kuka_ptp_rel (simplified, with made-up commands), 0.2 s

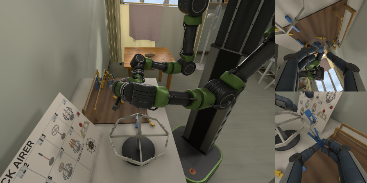R joints 24 -13 120 59 -89 36, 520 -247 145, 84 12 -53, 22 -97 13, 0, tips 0 -10 145, 12 9 147, -12 5 146. L joints -21 33 74 66 -71 153, 581 -184 228, -34 -63 -70, 54 -74 41, 28, tips 0 23 145, 12 -22 147, -12 -22 147. Torso joints 640. Base. Camera 899 302 662, -53 -61 -58, -77 64 3

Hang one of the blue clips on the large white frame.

L: PTP_REL {A1 -0.04, A2 0.02, A3 -0.05, A4 -0.01, A5 0.05, A6 -0.01}
L: GRIP(28.5)
